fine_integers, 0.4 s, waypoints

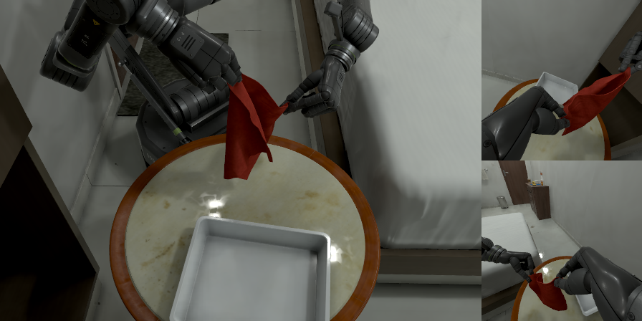R 515 -325 861, 0 56 -83, 100 1 0, 0, tips 15 40 126, 16 53 126, 6 45 63, -10 43 56, -22 42 51. L 543 -198 729, -46 -72 -52, -86 51 6, 0, tips 15 -38 126, 17 -51 125, 6 -45 63, -10 -43 56, -22 -41 51. Camera 931 -711 1274, -48 47 -74, 69 72 0
51468,-32462,86090,-18699,-18871,-5794,0,1509,3956,12556,1647,5275,12599,645,4488,6271,-1001,4320,5566,-2185,4207,5097,54274,-19765,72937,11091,-18656,5483,0,1533,-3765,12598,1716,-5086,12546,641,-4475,6276,-973,-4267,5571,-2189,-4150,5084

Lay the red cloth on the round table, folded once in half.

50704,-35207,79286,-22913,-14391,-7578,0,1672,5836,11889,2008,3553,11942,646,4468,6282,-1013,4348,5542,-2124,4131,5122,57770,-18425,75158,14635,-19688,5578,10,1607,-5765,11913,1980,-3336,11818,642,-4403,6328,-1019,-4216,5608,-2154,-4150,5088
